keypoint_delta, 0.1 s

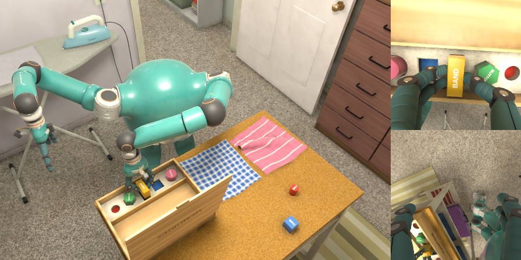R -538 961 754, 4 99 -10, -28 10 95, 126, tips 0 -75 146, 12 74 147, -12 74 147. L -204 1066 678, 11 99 -11, -81 2 -59, 21, tips 0 19 145, 12 -19 147, -12 -19 146. Base. Camera 1136, 0 74 67, 100 0 0

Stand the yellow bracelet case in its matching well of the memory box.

R500500500 L501503500512499509488499491t500488496i500510497m500510497 B500500500
